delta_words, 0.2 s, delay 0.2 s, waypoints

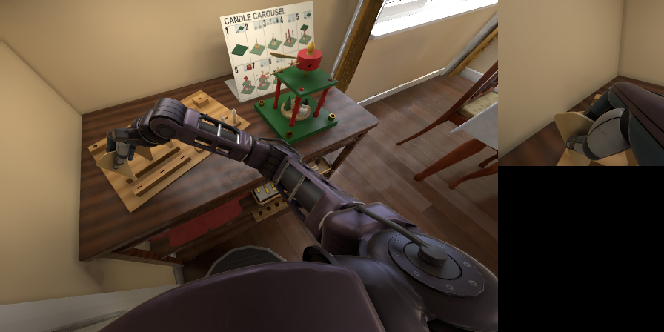R -325 337 229, -51 70 -50, -76 -10 64, 0, tips 13 31 105, 17 43 106, 3 43 105, -11 40 103, -23 40 92. Base. Camera 484, 0 84 54, 100 0 0

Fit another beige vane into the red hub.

R right 70 up 15 away 29 tipaway 18 cw 7 tipleft 15t500508498i501498500m500500500r500499500 B500500500
